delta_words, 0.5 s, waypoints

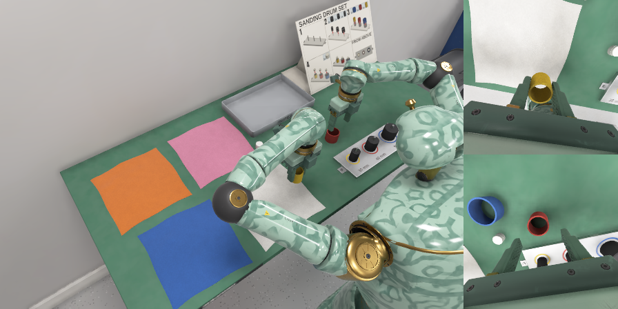R 382 868 888, 0 100 -1, 82 0 58, 71. L 197 837 636, 0 100 -1, 81 0 58, 36. Base. Camera 958, 0 76 65, 100 0 0

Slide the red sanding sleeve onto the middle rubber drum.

R left 9 down 6 away 4 tipaway 0 L right 0 close 4 B500500500
